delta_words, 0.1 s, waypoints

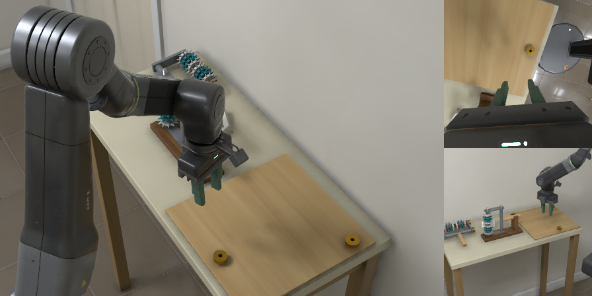R -29 970 877, 3 100 -3, -61 0 -79, 42. Camera 1102, 0 70 72, 100 0 0

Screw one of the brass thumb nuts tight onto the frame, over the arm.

R right 12 down 28 near 40 tipaway 0
